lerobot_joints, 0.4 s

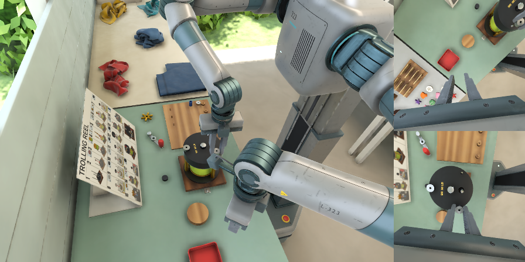R joints 96 -8 -111 104 -89 68 -156, 418 156 199, 0 -1 -100, -100 7 0, 23. L joints 109 76 -117 124 89 -81 8, 453 431 265, 0 0 -100, -63 -77 0, 31. Torso joints 863. Base. Camera 626 639 874, -18 -65 -74, -97 23 3
{"right_j1.pos": 96.3, "right_j2.pos": -7.9, "right_j3.pos": -110.7, "right_j4.pos": 103.5, "right_j5.pos": -88.9, "right_j6.pos": 67.9, "right_j7.pos": -156.1, "right_grip.pos": 18, "left_j1.pos": 109.1, "left_j2.pos": 76.1, "left_j3.pos": -116.7, "left_j4.pos": 124.3, "left_j5.pos": 88.9, "left_j6.pos": -80.8, "left_j7.pos": 7.8, "left_grip.pos": 24, "t1.pos": 862.9, "forward.pos": 0.0, "left.pos": 0.0, "turn_left.pos": 0.0}

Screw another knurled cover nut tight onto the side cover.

{"right_j1.pos": 95.5, "right_j2.pos": -8.2, "right_j3.pos": -111.4, "right_j4.pos": 103.2, "right_j5.pos": -90.1, "right_j6.pos": 67.4, "right_j7.pos": -158.3, "right_grip.pos": 0, "left_j1.pos": 109.1, "left_j2.pos": 76.2, "left_j3.pos": -116.8, "left_j4.pos": 124.3, "left_j5.pos": 88.9, "left_j6.pos": -80.8, "left_j7.pos": 7.7, "left_grip.pos": 24, "t1.pos": 862.9, "forward.pos": 0.0, "left.pos": 0.0, "turn_left.pos": 0.0}
